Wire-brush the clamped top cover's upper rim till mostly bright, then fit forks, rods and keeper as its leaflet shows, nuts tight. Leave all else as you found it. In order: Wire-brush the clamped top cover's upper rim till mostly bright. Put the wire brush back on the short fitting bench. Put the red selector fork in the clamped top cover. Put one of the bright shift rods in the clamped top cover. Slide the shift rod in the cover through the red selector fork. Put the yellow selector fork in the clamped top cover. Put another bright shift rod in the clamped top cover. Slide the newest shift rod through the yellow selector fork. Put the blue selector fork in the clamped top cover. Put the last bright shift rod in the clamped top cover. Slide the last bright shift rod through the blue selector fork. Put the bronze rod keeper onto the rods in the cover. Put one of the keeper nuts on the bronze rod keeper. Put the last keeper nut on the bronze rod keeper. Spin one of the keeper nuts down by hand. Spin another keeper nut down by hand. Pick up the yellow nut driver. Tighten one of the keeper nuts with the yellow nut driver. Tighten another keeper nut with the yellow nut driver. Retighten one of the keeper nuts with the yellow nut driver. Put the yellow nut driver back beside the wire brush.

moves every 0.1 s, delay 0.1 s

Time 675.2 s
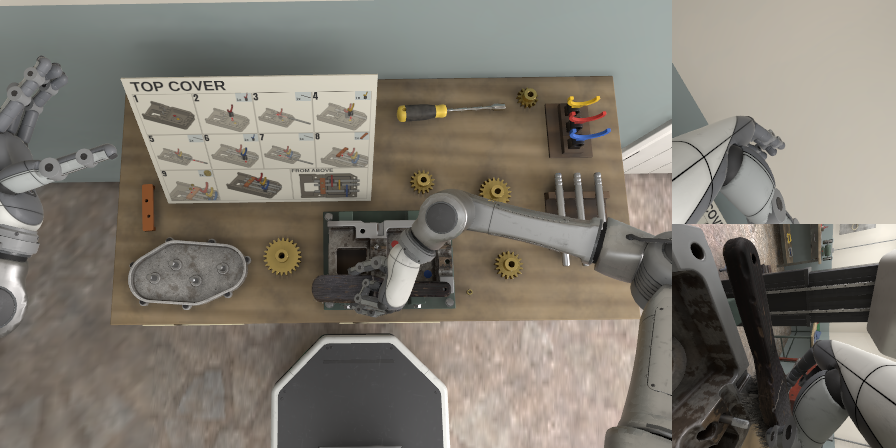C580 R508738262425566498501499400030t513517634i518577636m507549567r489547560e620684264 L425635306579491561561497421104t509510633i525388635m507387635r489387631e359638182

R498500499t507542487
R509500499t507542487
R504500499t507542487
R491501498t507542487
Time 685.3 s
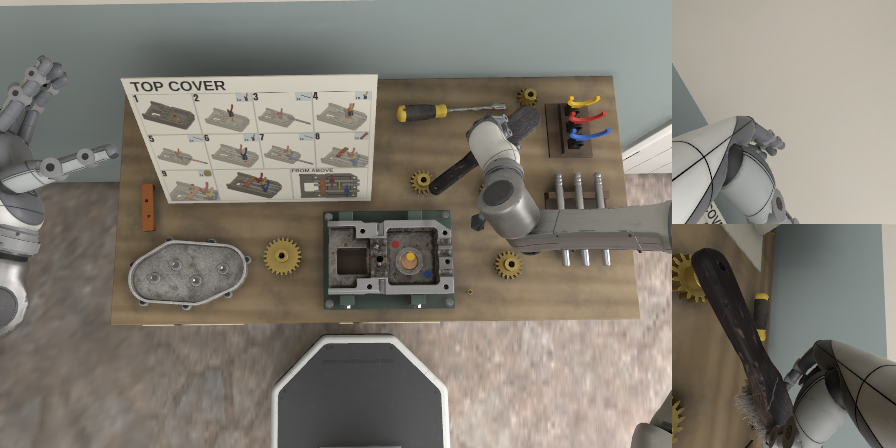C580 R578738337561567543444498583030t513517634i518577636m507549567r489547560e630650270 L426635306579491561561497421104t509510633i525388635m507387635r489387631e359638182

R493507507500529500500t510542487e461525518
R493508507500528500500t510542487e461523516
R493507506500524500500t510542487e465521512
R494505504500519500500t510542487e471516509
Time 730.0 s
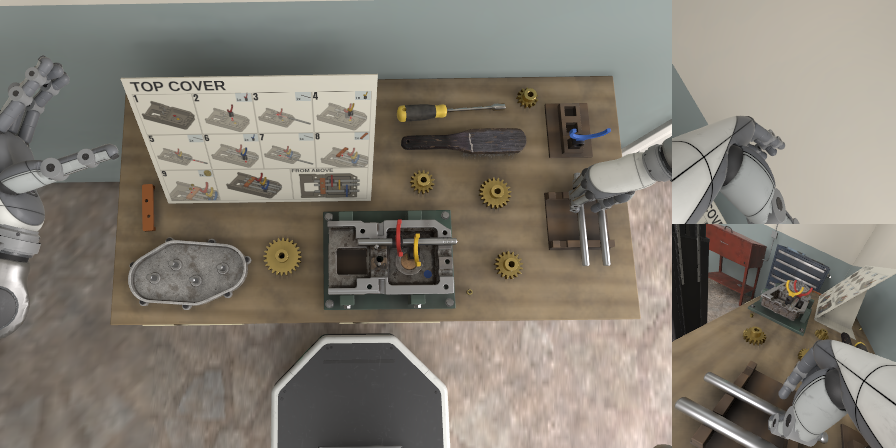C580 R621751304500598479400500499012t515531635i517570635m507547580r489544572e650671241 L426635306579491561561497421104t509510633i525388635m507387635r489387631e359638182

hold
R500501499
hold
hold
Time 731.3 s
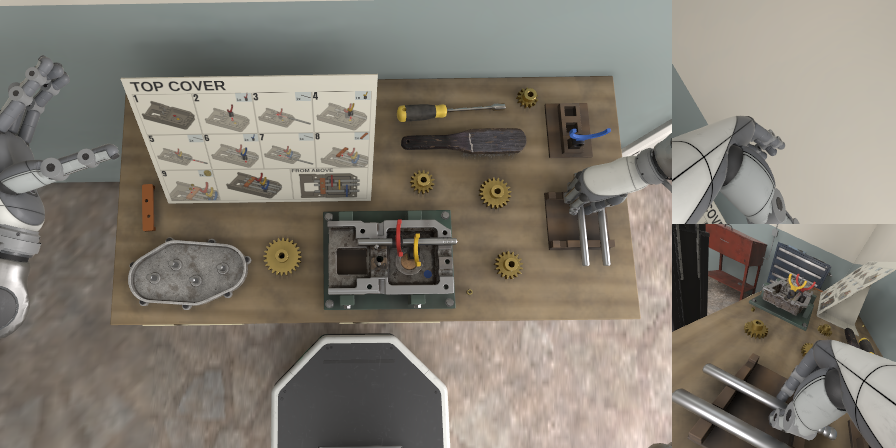C580 R621755304500598479400500499003t516536635i517563636m507547580r489544572e649674242 L426635306579491561561497421104t509510633i525388635m507387635r489387631e359638182

Rt504532487i505472487r500500497
Rt503531487i505473487m500500497r500500497
Rt504530487m500500497r500500497
Rt504530487i505472487m500500497r500500497
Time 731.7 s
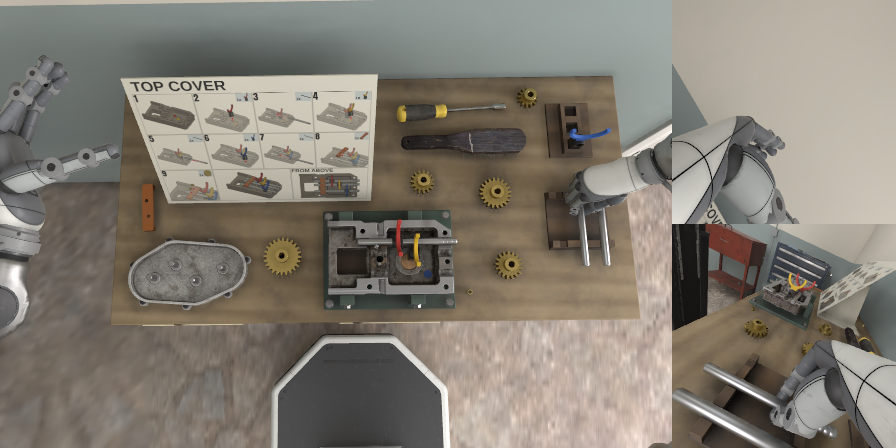C580 R621756304500598479400500499000t517539635i518562636m507547576r489544568e649674242 L426635306579491561561497421104t509510633i525388635m507387635r489387631e359638182

Rt504530487m500500497r500500497
Rt504530487m500500497r500501497
R499495499t503530487m500500497r500501497
R499485499t504530487m500500497r500501497
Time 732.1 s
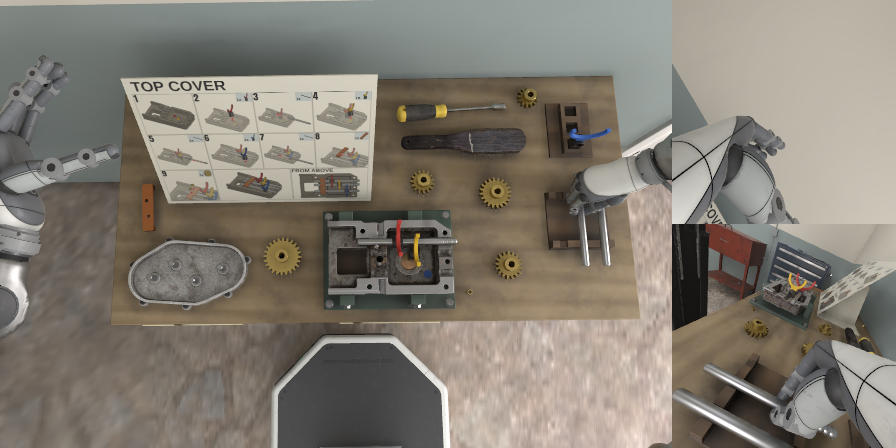C580 R621756304500598479400500499000t517539635i517561636m507548573r489544565e649674242 L426635306579491561561497421104t509510633i525388635m507387635r489387631e359638182

R498475498501502501500t504530487m500500497
R492472494503508503500t504529487m500501497r500501498
R486476490505514506500t504529487
R480484487507519510500t504529487r499501499
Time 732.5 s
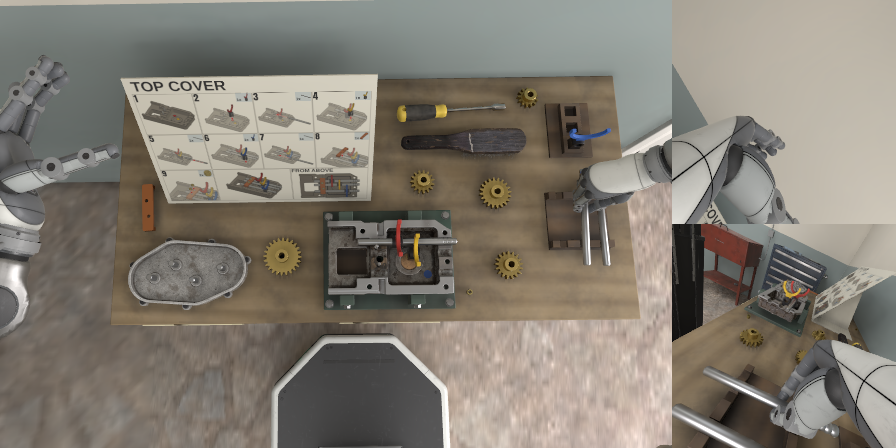C580 R619748304498598481400498503000t517539635i517562636m507548569r489545561e653669238 L426635306579491561561497421104t509510633i525388635m507387635r489387631e359638182

R478491485508522511500t503529488
R476495484508523512500t503529488
R475495484508524512500t503529488
R475495484508524512500t504529488
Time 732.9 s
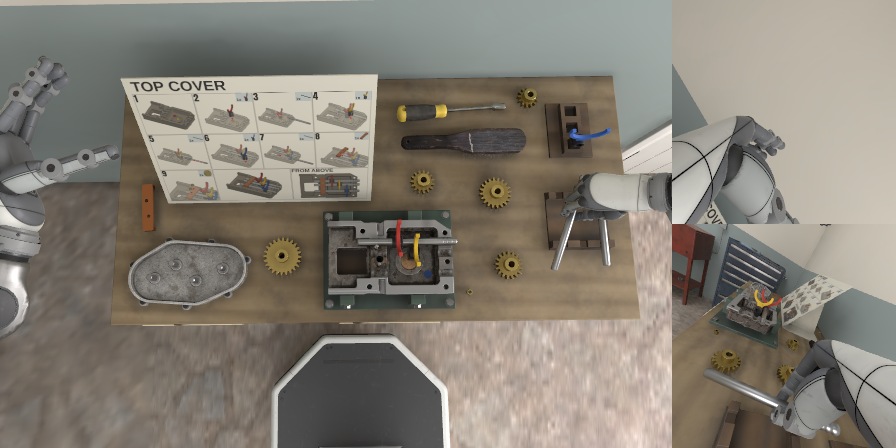C580 R611743299483598492405486527000t517539634i517562636m507549568r488546560e661668220 L426635306579491561561497421104t509510633i525388635m507387635r489387631e359638182

R475495484508524512500t504529488
R474495484509523512500t504529487
R474496483509523512500t504530487
R474496483509524512500t503530488
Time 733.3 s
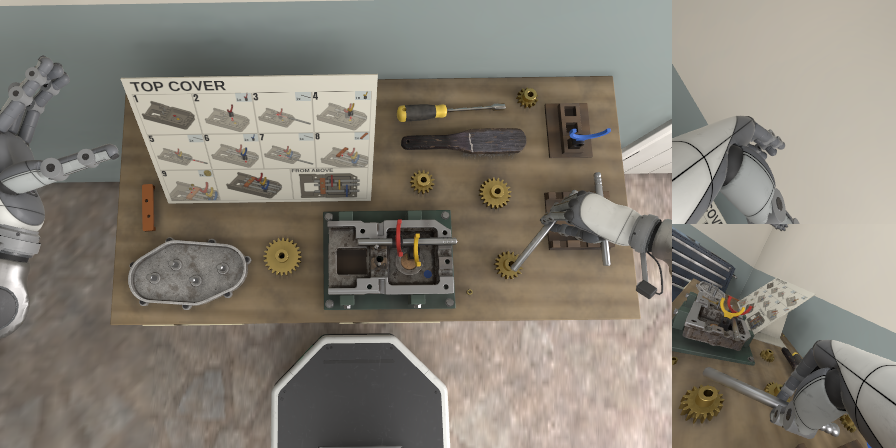C580 R598741294467593514425465556000t517539635i517562636m507549568r488546560e664673201 L426635306579491561561497421104t509510633i525388635m507387635r489387631e359638182

R473496484509524512500t503529488
R473496484509524511500t503529487
R473496484509524511500t504530487
R473496483508524511500t504530487
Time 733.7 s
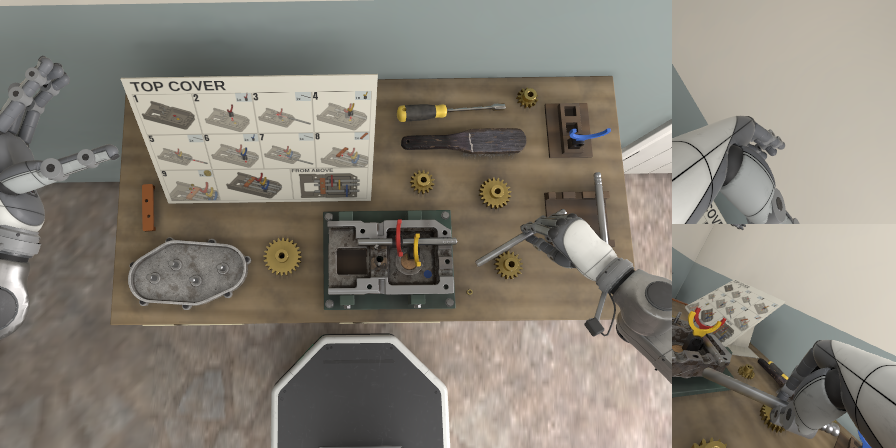C580 R589739289461586534450449570000t517539635i517562636m507549568r488546560e657689179 L426635306579491561561497421104t509510633i525388635m507387635r489387631e359638182

R473497484508524511500t503529488
R472497484509524511500t503529488
R475501486508522510500t503529488
R482509490506516507500t503530488
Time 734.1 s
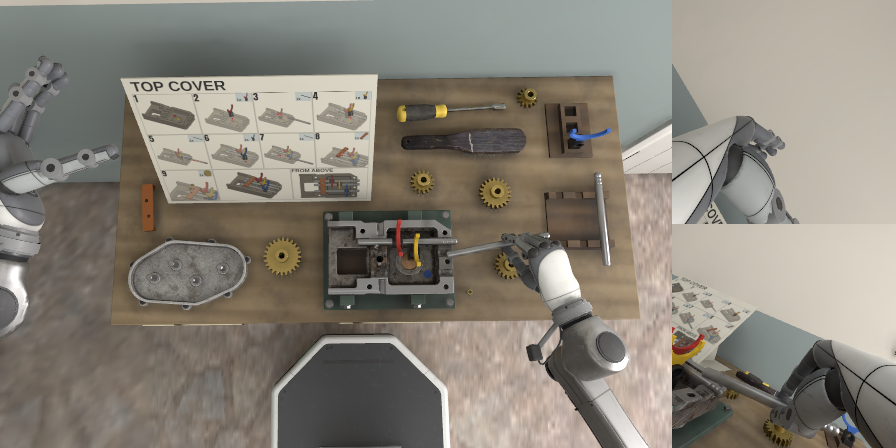C580 R576737283465573559488434574000t517539635i517561636m507549568r488546560e628714155 L426635306579491561561497421104t509510633i525388635m507387635r489387631e359638182

R490515494503509504500t503530488
R496511497501504502500t503530487
Rt504530487
Rt504530487
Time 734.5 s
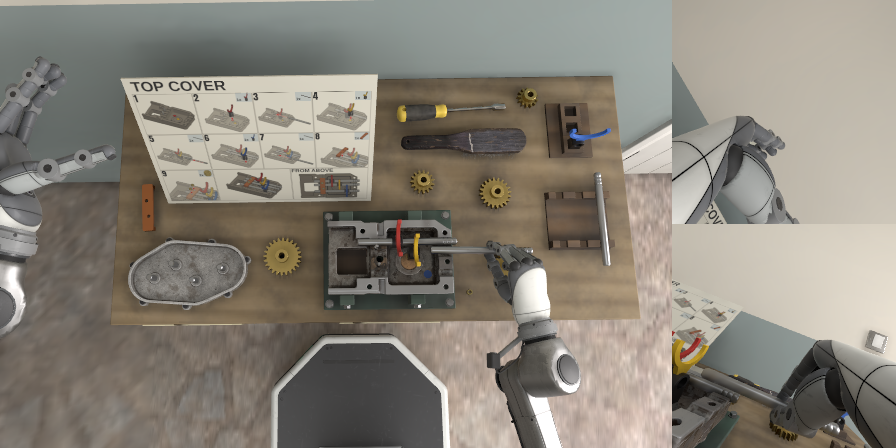C580 R571741281471567568504430571000t516538635i517561636m507549568r488546560e598724145 L425635306579491561561497421104t509510633i525388635m507387635r489387631e359638183

Rt504530487
R500500498t504530487
R497505498501499499500t504530487
R494510498501498498500t504530487
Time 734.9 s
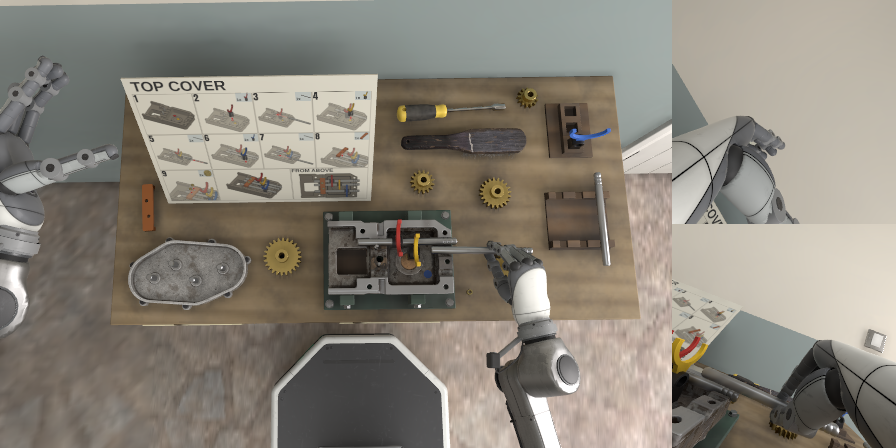C580 R571742281471567568505430571000t517538635i517561636m507549568r488546560e597724144 L426635306579491561561497421104t509510633i525388635m507387635r489387631e359638182

R492511498t504530487
R493508498501499499500t504530487
Rt504530487
Rt504530487
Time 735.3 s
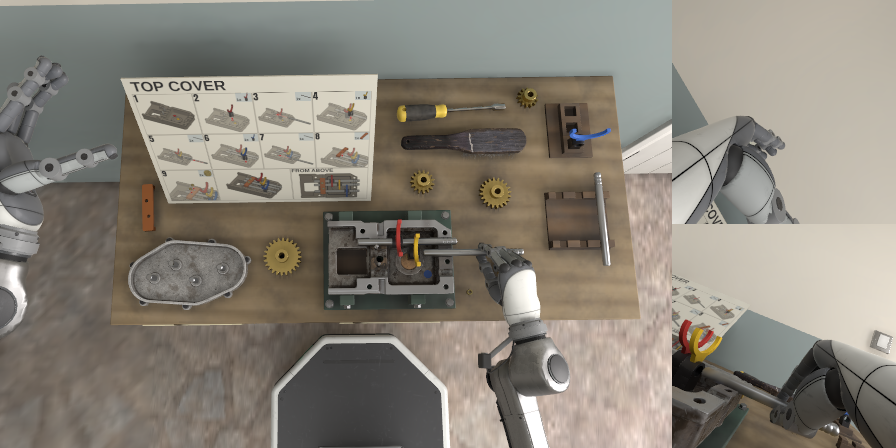C580 R568746280471567568501429571000t517539635i517561636m507549568r488546560e591725144 L426635306579491561561497421104t509510633i525388635m507387635r489387631e359638182

Rt504530487
Rt504530487
Rt504530487
Rt504530487
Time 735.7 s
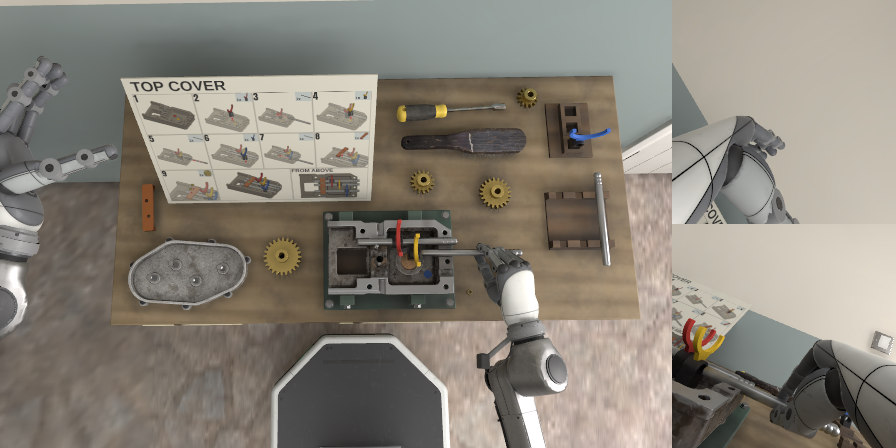C580 R568746280471567568501429570000t517539635i517561636m507549568r488546560e590725144 L426635306579491561561497421104t509510633i525388635m507387635r489387631e359638182

R500499499500499500500t504530487
R498499500500499499500t504530487
R496499500500499499500t504530487
R495499499t504530487
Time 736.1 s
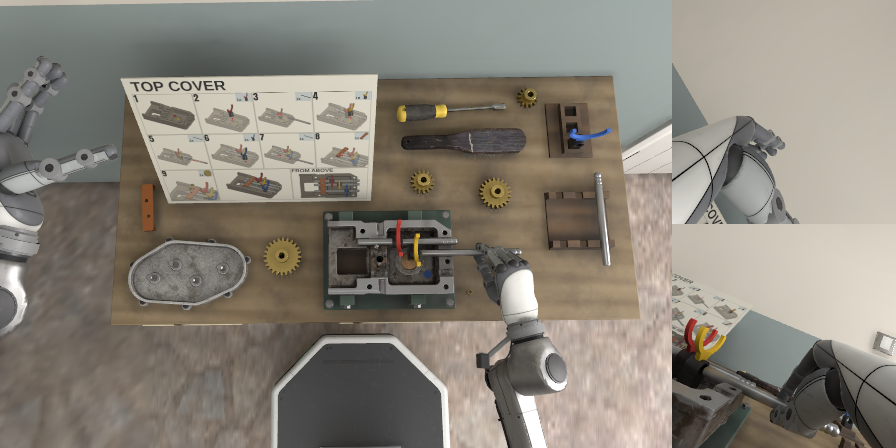C580 R567746281471568568500429571000t517539635i517561636m507549568r488546560e591725144 L426635306579491561561497421104t509510633i525388635m507387635r489387631e359638182

R492499498t504530487
R489499498t504530487
R487498499t504530487
R488499499t504530487
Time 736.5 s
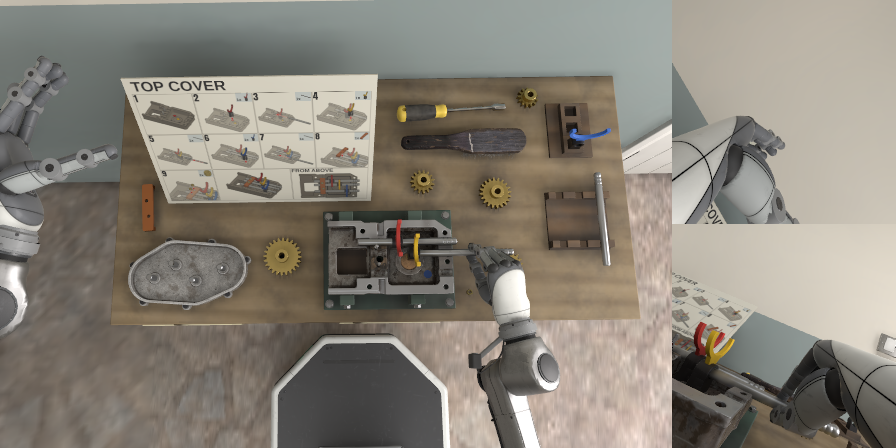C580 R563746280471568568499429571000t517539635i517561636m507549568r488546560e589726145 L426635306579491561561497421104t509510633i525388635m507387635r489387631e359638182

R492499499t504530487
R497499499t504530487
R500499499t504530487
Rt504530487
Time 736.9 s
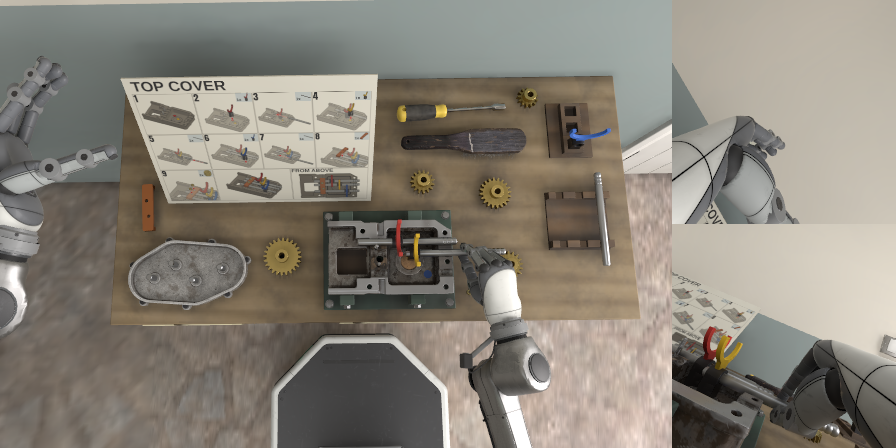C580 R560746281471568568500429571000t517539635i517561636m507549568r488546560e587726145 L426635306579491561561497421104t509510633i525388635m507387635r489387631e359638183

Rt503527489i505475489
Rt501512496i502488496
Rt500499500i500501500
hold
Ri500501500
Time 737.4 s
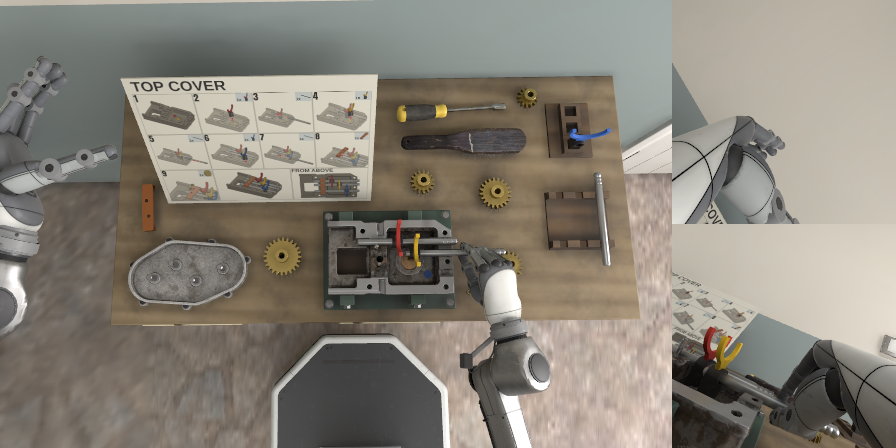C580 R560746280471568568499429571004t516536635i517563636m507549568r488546560e587726145 L426635306579491561561497421104t509510633i525388635m507387635r489387631e359638183

Rt500500499
Rt500499500i500502500
Rt499496499i499505499m500500502r500499502
Rt499494499i499508499r500499505
Rt499496500i499505500m500498507r501497507
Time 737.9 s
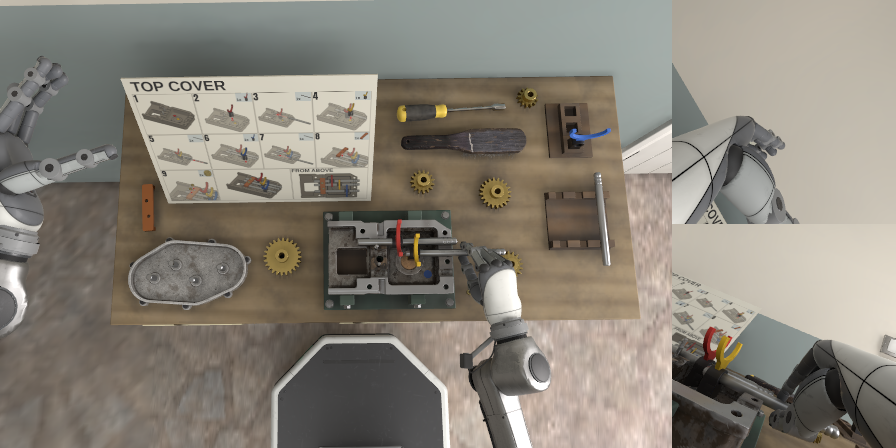C580 R560746281471568568499429571006t516534635i517565636m507549568r488546560e587726145 L426635306579491561561497421104t509510633i525388635m507387635r489387631e359638183

Rm500497507r501498507
R510499500m500499507r501499506
R522499501t500501500m500500505
R535499501m500501504r500500502
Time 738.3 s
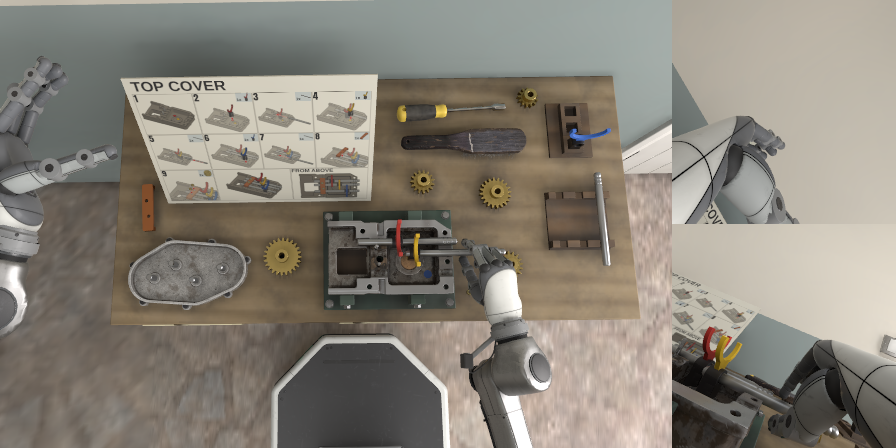C580 R561746281471568568499429571012t515530635i516571636m507546576r489543569e588726145 L426635306579491561561497421104t509510633i525388635m507387635r489387631e359638183

R542499500
R543497501e527494502
R539495503e526494504
R523493505e520496506
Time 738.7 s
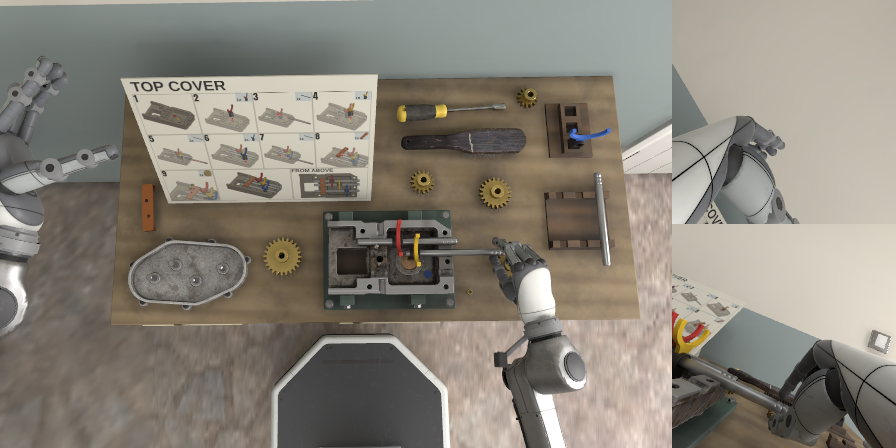C580 R577745281471568568499429571012t515531635i516570636m507547579r489543571e599724145 L426635306579491561561497421104t509510633i525388635m507387635r489387631e359638183

R504492506e513499507
R488493505e502502506
R481496501e494503503
R476498499e488504501
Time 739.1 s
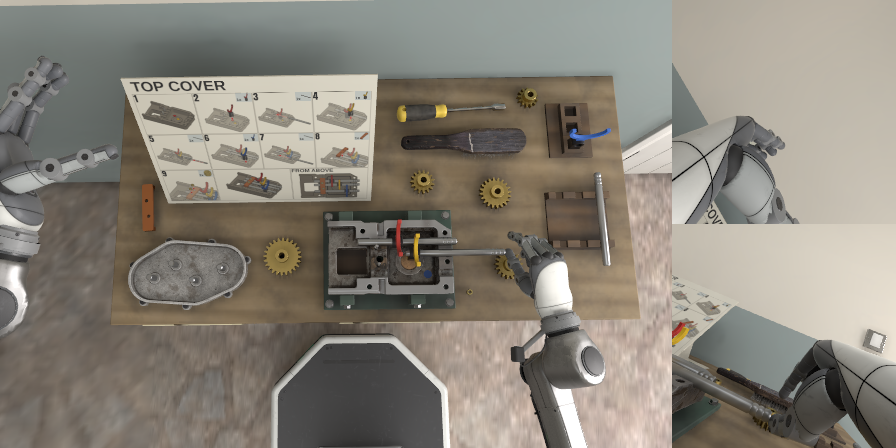C580 R581743284470568568499429571012t515531635i516570636m507547580r489543571e605723148 L426635306579491561561497421104t509510633i525388635m507387635r489387631e359638182

R475500498
R475500499500500500500
R475499499
R476499499
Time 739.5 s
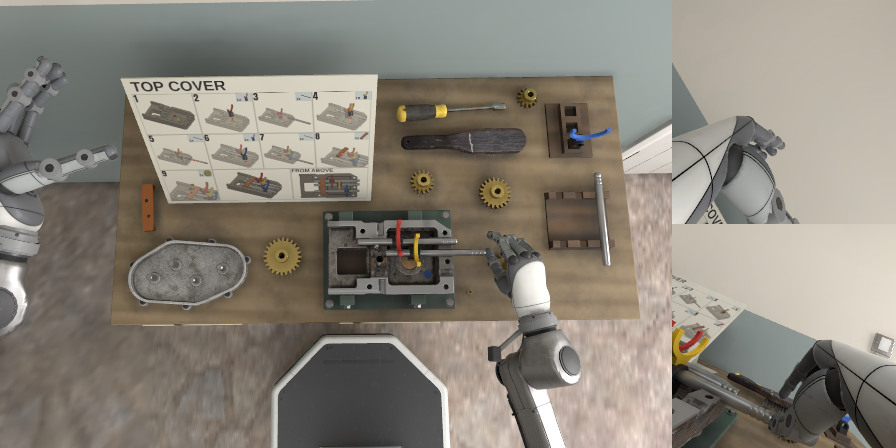C580 R570743284471568568499429571011t515531635i516570636m507547580r489543571e599725148 L426635306579491561561497421104t509510633i525388635m507387635r489387631e359638182

R477499499t500501499e489504502
R481499499
R487500499
R493499499
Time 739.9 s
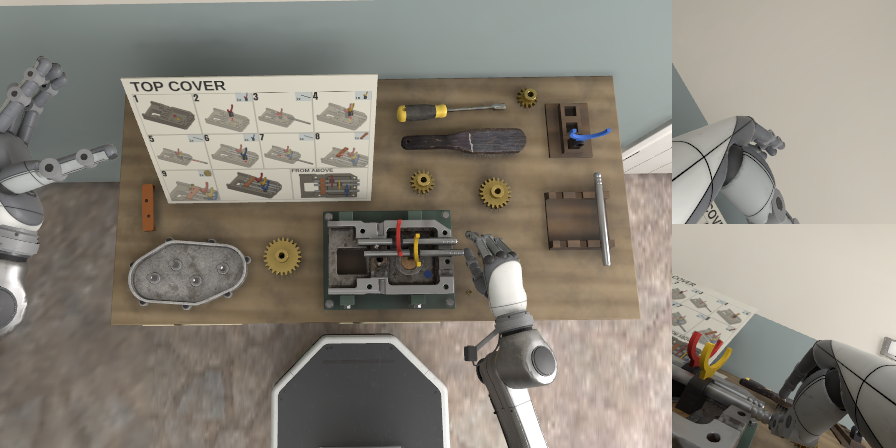C580 R560742284471568568499429571011t515531634i516570636m507547580r489543571e594727149 L426635306579491561561497421104t509510633i525388635m507387635r489387631e359638182

hold
hold
R511491499t500499500i500501500
R522482500500499499500t499495500i500504500
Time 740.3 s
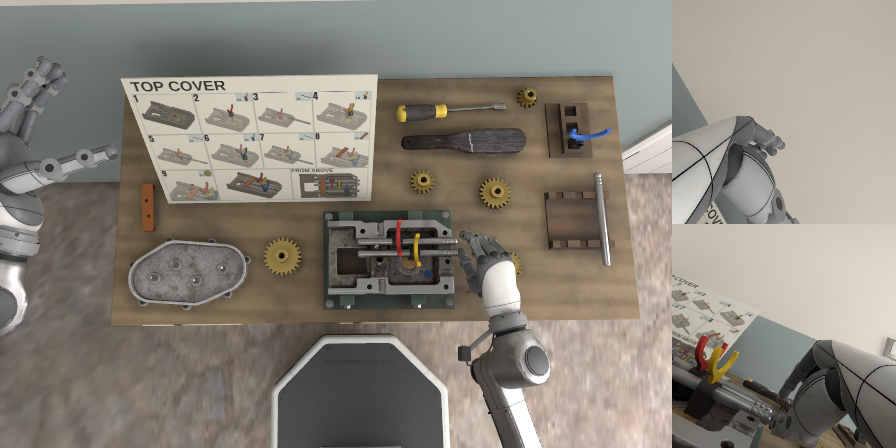C580 R558742284471568568499429571011t515531634i516570636m507547580r489543571e593727149 L426635306579491561561497421104t509510633i525388635m507387635r489387631e359638182

R531477508502495493500t499492501i500508500
R534478518503491487500t498490500i500510500
R535483527504488482500t498490500i500511500
R534490530505486479500t498489500i500511500
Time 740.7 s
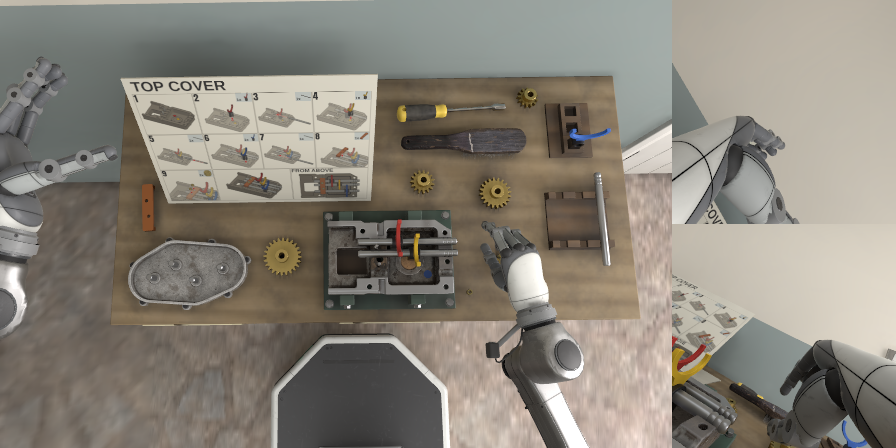C580 R569734287473569567488428569022t514524634i516578636m507547580r489543571e618721157 L426635306579491561561497421104t509510633i525388635m507387635r489387631e359637183

R533493531506485478500t498489500i500511500
R533494531506484478500t498489500i500511500
R533494530505484477500t498489500i500511500
R533494530505485477500t498490500i500510500
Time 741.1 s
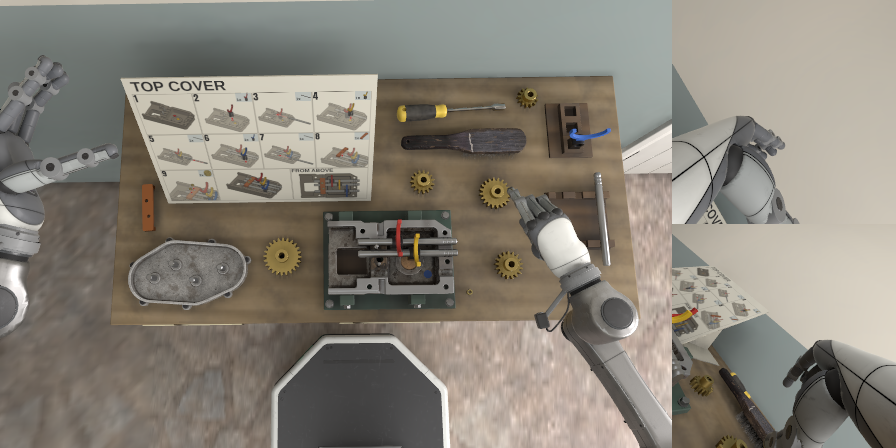C580 R583731301480571568453433557043t512510634i516592636m507547580r489543571e641709175 L426635306579491561561497421104t509510633i525388635m507387635r489387631e359638182

R533495530505485478500e523474537
R533495531505485478500
R533494530505485478500
R533494530505485477500
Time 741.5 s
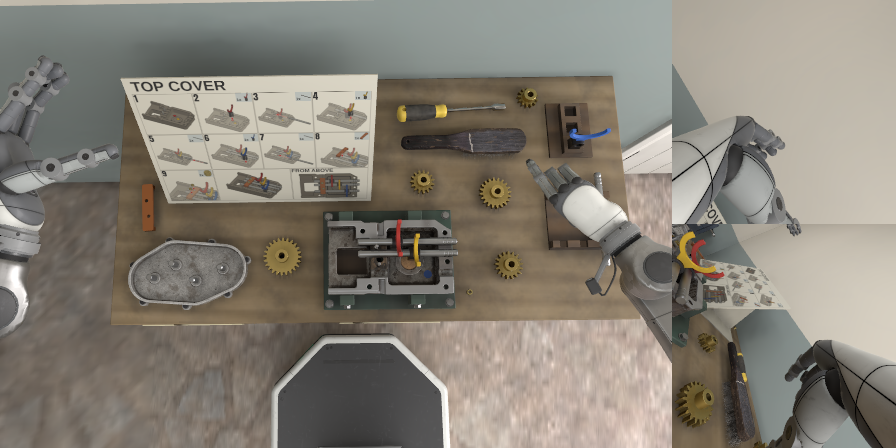C580 R595730312488571569425447541058t510500634i516602636m507547580r489543571e652697191 L426635306579491561561497421104t509510633i525388635m507387635r489387631e359638182

R533495530505485477500
R533494531505485478500
R532495530505485478500
R531497528504486479500
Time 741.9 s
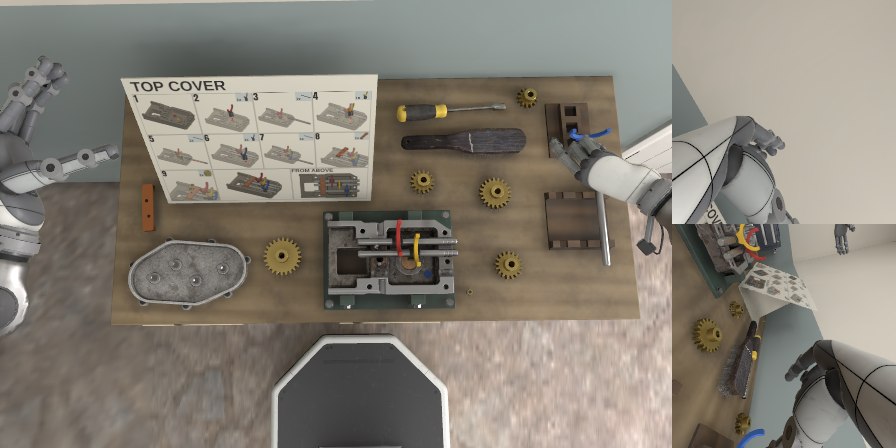C580 R611727327495567574404476515058t510500634i516602636m507547580r489543571e656689206 L426635306579491561561497421104t509510633i525388635m507387635r489387631e359638182

R522506520503490484500
R513513511501494491500
R505511503500498496500
hold
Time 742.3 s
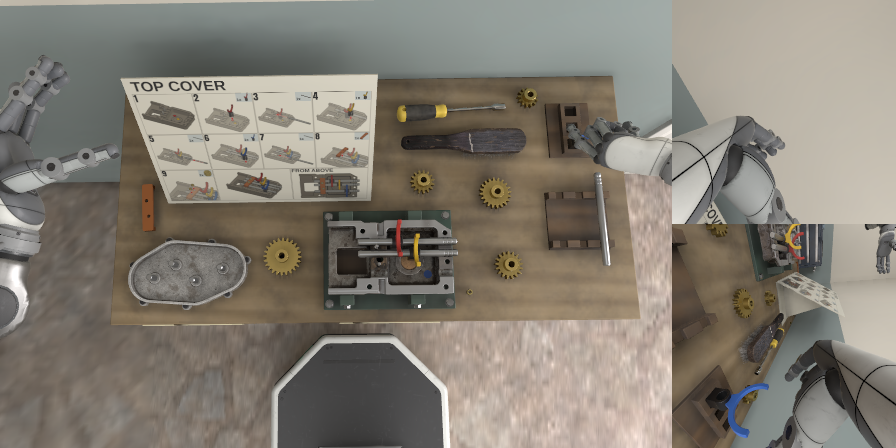C580 R621730337498565576400499499058t510500634i516602636m507547580r489543571e655685217 L426635306579491561561497421104t509510633i525388635m507387635r489387631e359638182

hold
hold
R500509502
R499517504
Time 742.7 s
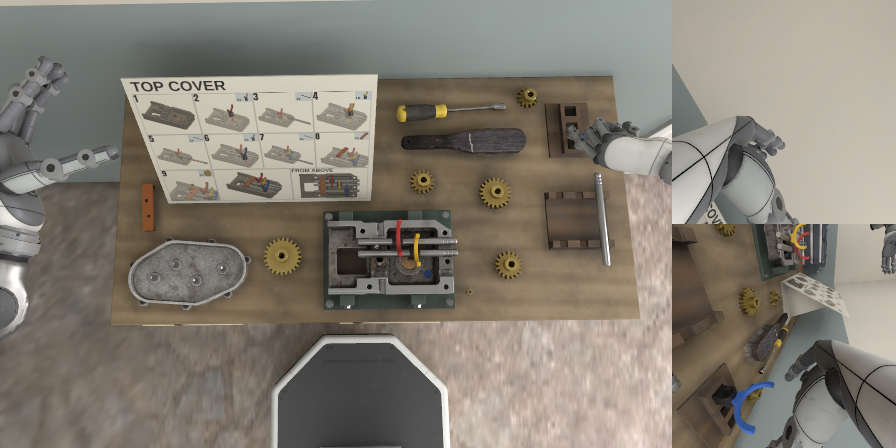C580 R621731337499565576400500499058t510500634i516602636m507547580r489543571e655685217 L426635306579491561561497421104t509510633i525388635m507387635r489387631e359638182

R499519503
R500515500
R500509498
hold
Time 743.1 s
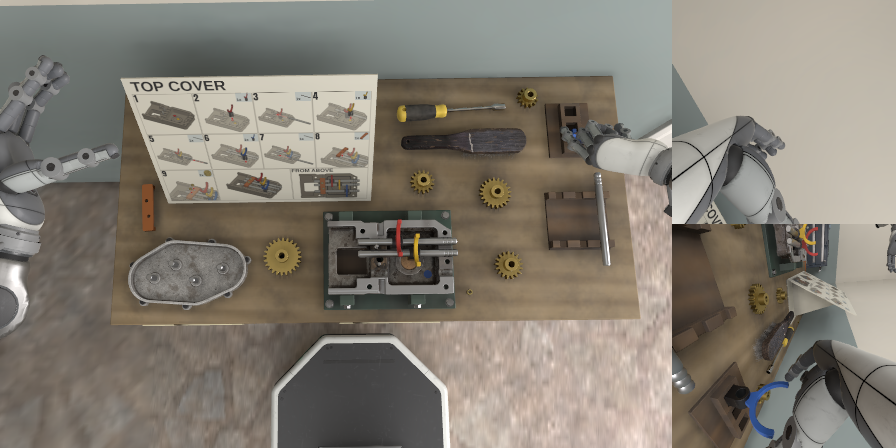C580 R621738338499565576400500499058t510500634i516602636m507547580r489543571e652690219 L426635306579491561561497421104t509510633i525388635m507387635r489387631e359638182

hold
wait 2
Rt501503500i500497500
hold
Ri500497500
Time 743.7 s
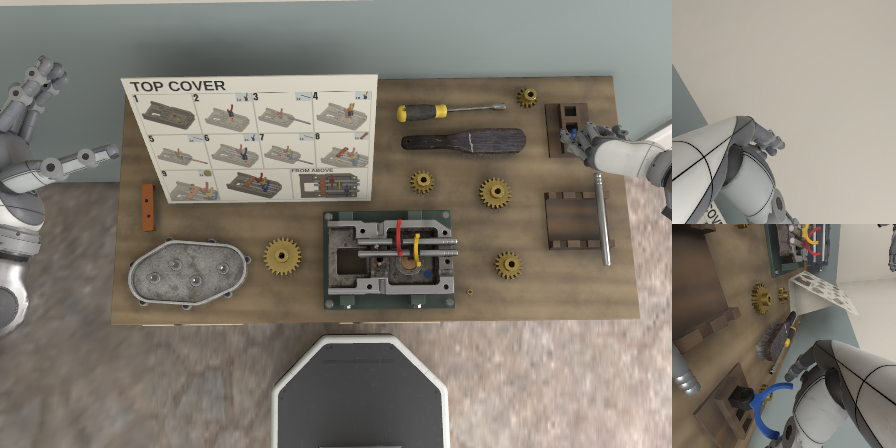C580 R621739338499565576400500499056t511502634i516600636m507547580r489543571e651690219 L426635306579491561561497421104t509510633i525388635m507387635r489387631e359638182

Rt501503500i500497500
hold
Rt501503500i500497500
Rt501503500i500497500
Ri500497500
Rt501503500i500497500
Rt500499500i500502500
Rt500507500i500494500m500500499r500500499
Rt501515499i501485499m500500497r500500497
Rt501522498i501478498m500500496
Rt501521499r500500497
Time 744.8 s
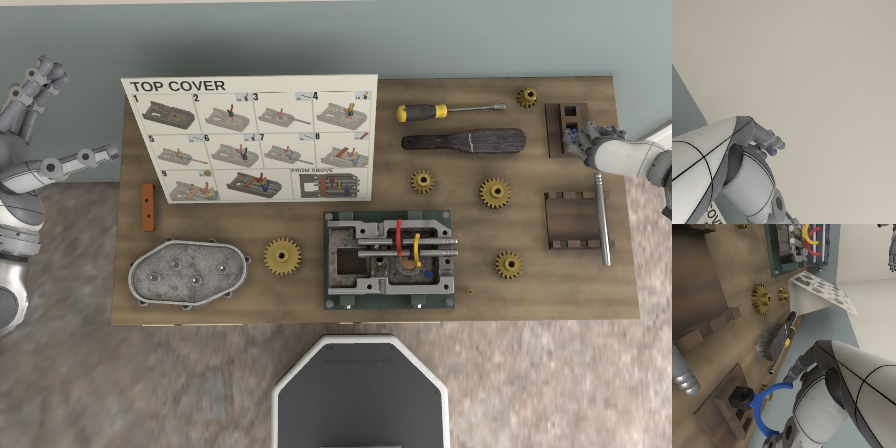C580 R621739338499565576400500499045t512509634i516593636m507547578r489543569e651690219 L426635306579491561561497421104t509510633i525388635m507387635r489387631e359638182

Rt501523498i501477498m500500497r500500497
Rt501523498m500500497r500500497
Rt501523497m500500497r500500497
Rt501523497i502478498m500500497r500501497
